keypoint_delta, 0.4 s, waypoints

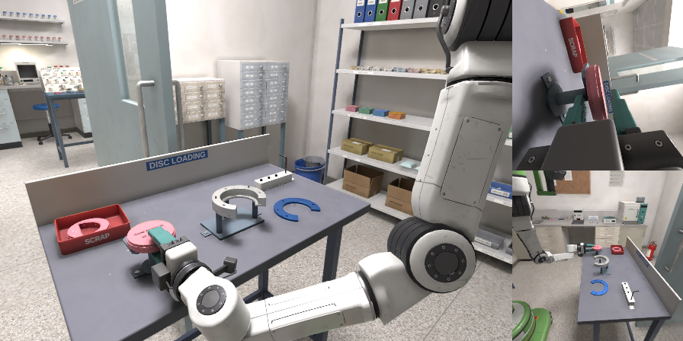R -193 360 511, -65 0 76, 0 -100 0, 40. Base. Camera 441, 1 36 93, 100 -2 0

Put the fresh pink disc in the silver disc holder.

R500500500500460500500540500 B499500500
